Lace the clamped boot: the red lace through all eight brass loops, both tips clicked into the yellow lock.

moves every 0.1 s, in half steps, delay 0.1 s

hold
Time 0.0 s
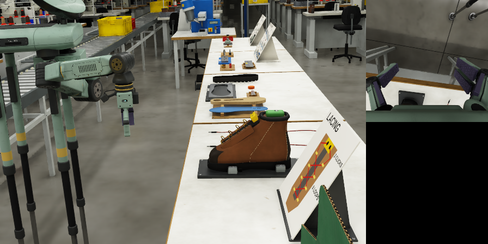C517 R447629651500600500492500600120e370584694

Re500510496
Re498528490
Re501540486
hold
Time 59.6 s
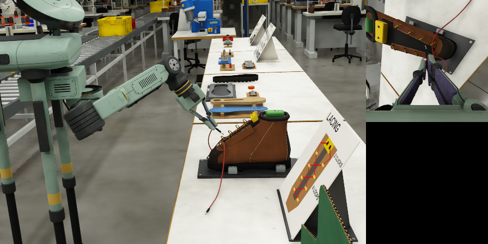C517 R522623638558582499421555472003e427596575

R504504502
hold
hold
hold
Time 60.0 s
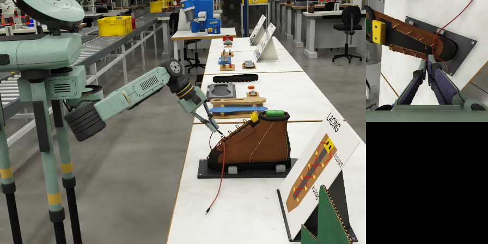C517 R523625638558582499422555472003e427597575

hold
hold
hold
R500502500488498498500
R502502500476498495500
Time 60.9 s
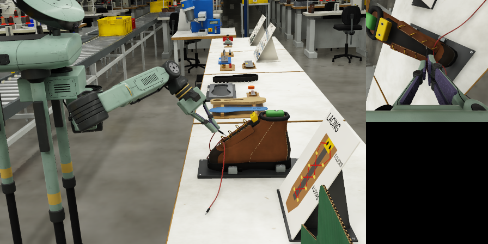C517 R524626638562577485425552460003e430590577

hold
hold
hold
R504500500
R506500500
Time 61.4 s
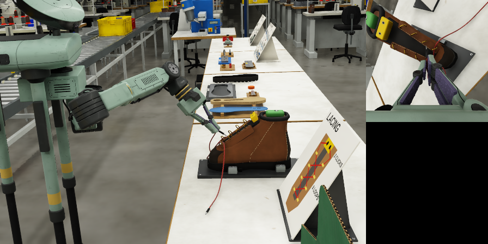C517 R524626638563576483426552458003e430589578

R506502498
R506502496
R508504492
R512504490
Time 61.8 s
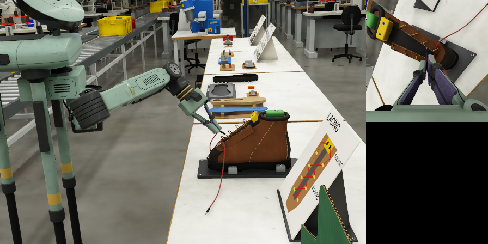C517 R526626638563576483426552458003e431589578

R512502490
R512500490
R512504492510500502500
R512508496522500505500
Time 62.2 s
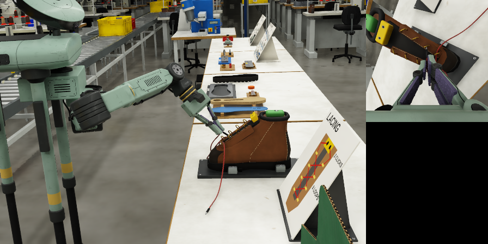C517 R528627636562576483425552458003e432591578

R510504494532500505500
R508500494536502505500
R508498494538504505500
R508498494536506505500
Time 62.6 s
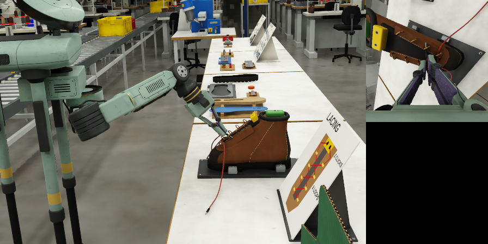C517 R530628635559581499423556469003e430598575

R508498492528512501500
R508500492522518497500
R508500494516522497500
R506500494516522497500
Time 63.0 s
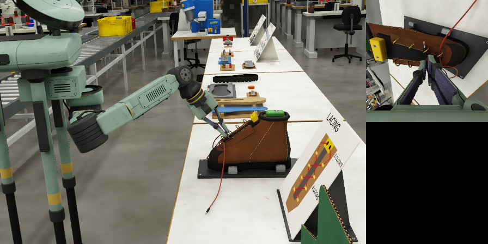C517 R532627634558580511420559488003e428605573

R504500494520518497500
R504500490522512495500
R504498490524510495500
R504498492520508497500
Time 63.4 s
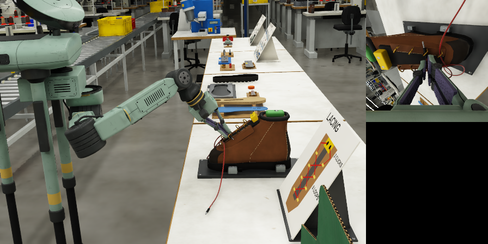C517 R533627632562577516422562509003e425611572

R502500494508512500500
R502502498494514502500
R502504498486518503500
R502504498486516503500
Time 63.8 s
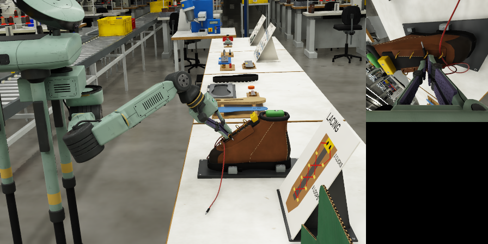C517 R534627631564576515423561518003e426611572

R502502498490510502500
hold
hold
hold
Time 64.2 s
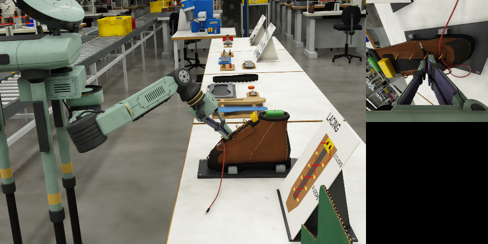C517 R534628631563577504424561520003e428605573

hold
hold
R500500498500500500510
hold
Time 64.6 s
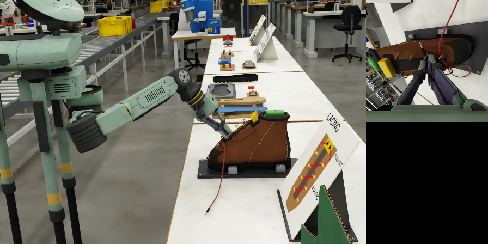C517 R534628631563577504424561520003e428605573

hold
hold
R500498498
R496494498
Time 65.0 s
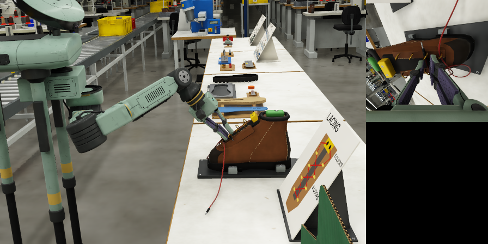C517 R534628631563577504424561520012e428605573

R492488500498498500500
R486482501492490504500
R484482503488482506500
R488488504486478505500
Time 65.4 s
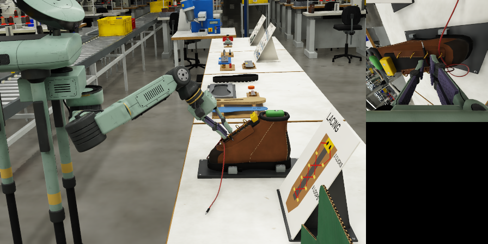C517 R532625631562578504422561514013e427603574

R492494504488480506500
R494496504490486504500
R496496502494492502500
hold
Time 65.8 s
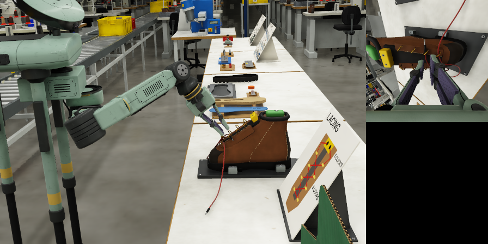C517 R530624632559580505419559500013e427601574

R500500500
hold
hold
R500500498500500502511
R502500490504494502500
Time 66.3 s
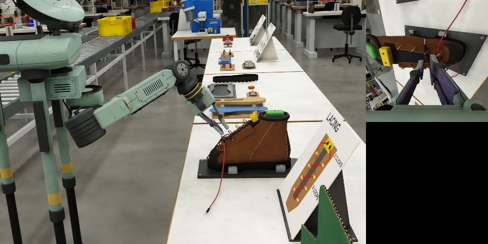C517 R530624632558581505419559499013e427601574

R507502478510488504500
R511502462518482507500
R514502450522476511500
R514502444524472511500
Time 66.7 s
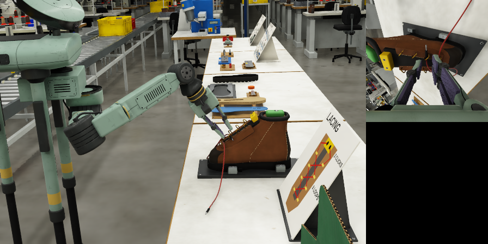C517 R532624626554582518417556496024e426606573

R516504447526470511500
R516508457526470513500
R515512469524470513500
R511512486520476509500
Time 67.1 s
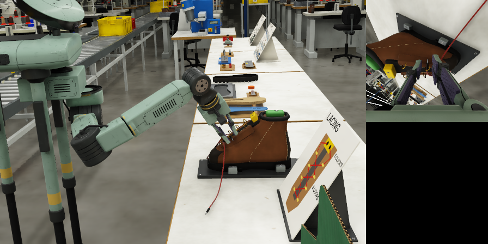C517 R535625616540581543414549487024e430615573

R508510498514484507500
R504506502508492504500
R502506502
hold
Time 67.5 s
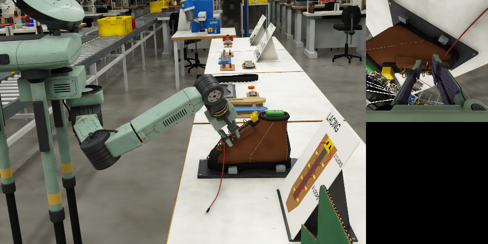C517 R537627615531578555413547482024e437619575

R500500500500500500500
hold
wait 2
R500504504500500500489
R502508508
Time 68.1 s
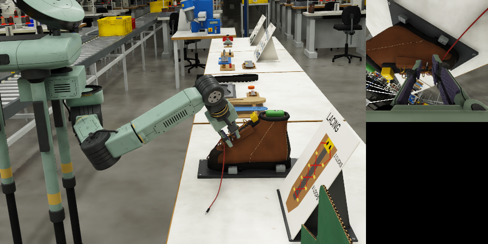C517 R537627615531578555413547482024e437619575

R504510510
R504510508
R504510506
R504508504
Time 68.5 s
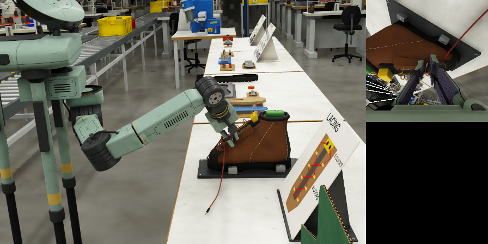C517 R537629617530578555413547482013e437620575

R502504504
R502502502
hold
R500502500500500500487
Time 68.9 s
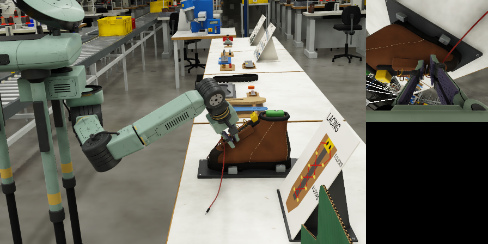C517 R538630618530578555413547482013e438620575

hold
R500500500
hold
hold
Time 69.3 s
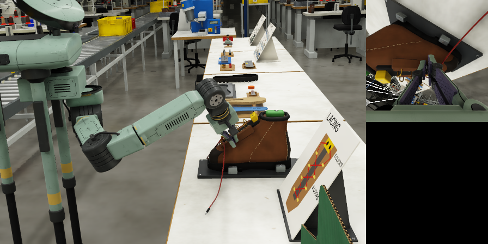C517 R538630618530578555413547482004e438620575

hold
hold
hold
hold
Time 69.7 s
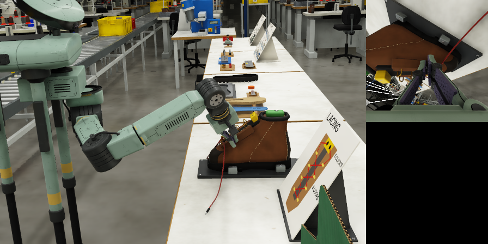C517 R538630618530578554413546481003e438620575

hold
R500498494
R501496484
R499494468498504504500
R498496452494506508500
R493506428487512516500
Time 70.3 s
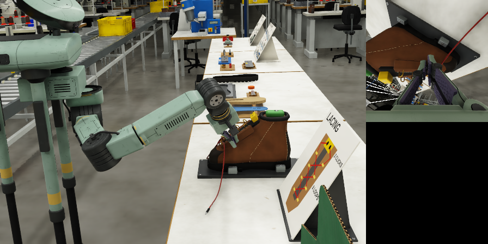C517 R538629613530579553412545482003e437618575

R486518405483518521500
R480530387479522525500
R479536379477524529500
R479542375475524529500
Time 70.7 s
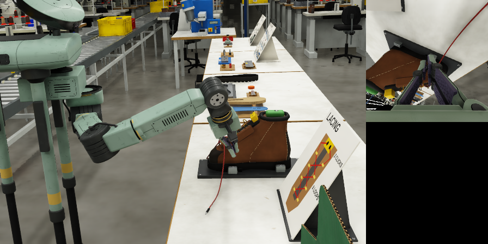C517 R536633596524587542406532488003e437612575

R480544383477522525500
R482548391481518521500
R484548399483514517500
R484552401485512515500
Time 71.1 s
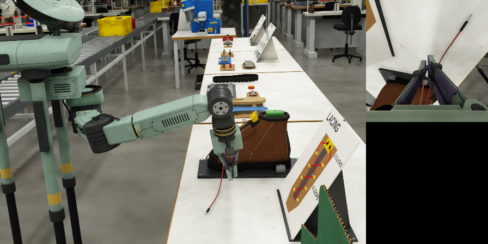C517 R532642571512596525401513500003e439607576

R484552403487512516500
R487550419487512514500
R492544442488510510500
R497534478492504506500
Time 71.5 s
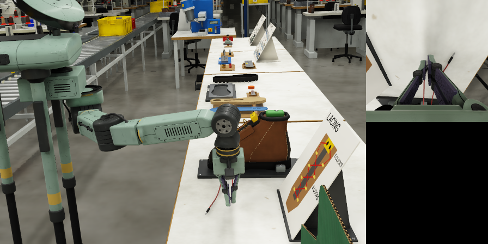C517 R529652552504599517400502508003e446607579

R502524512
R503516526
R503512522500500500510
hold
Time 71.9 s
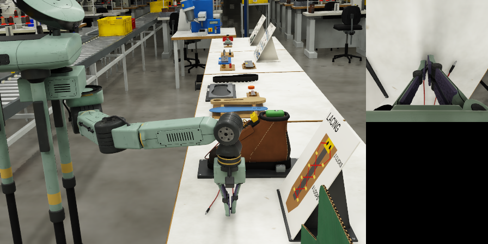C517 R529658551501599512401500510003e445609578

hold
hold
R500500502
hold
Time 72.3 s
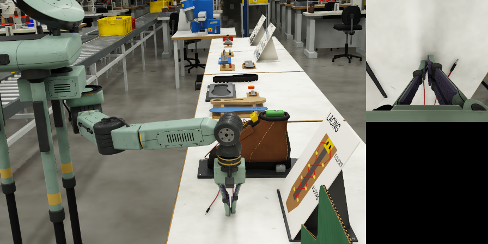C517 R529659552501599513401500510005e445610578

hold
hold
hold
hold
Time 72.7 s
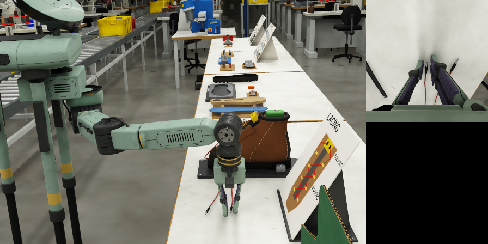C517 R529659553501599513401500510016e445610578

hold
hold
R502494504500500500518
R502488512
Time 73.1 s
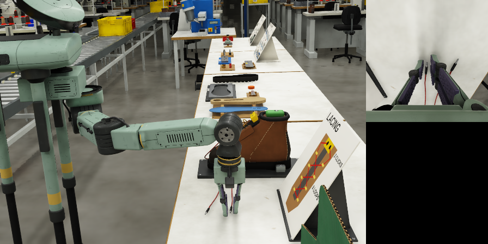C517 R529659553501599513401500510016e445610578

R503486528496500500500e490500496
R504490542490500502500
R508496556486500501500
R508498558486500501500
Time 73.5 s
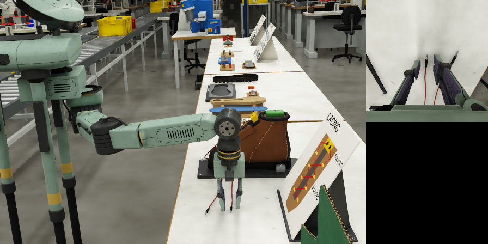C517 R529656558501600509401500510034e443609577

R506500552488500502500
R505502536492500502500
R503502518
R502500506
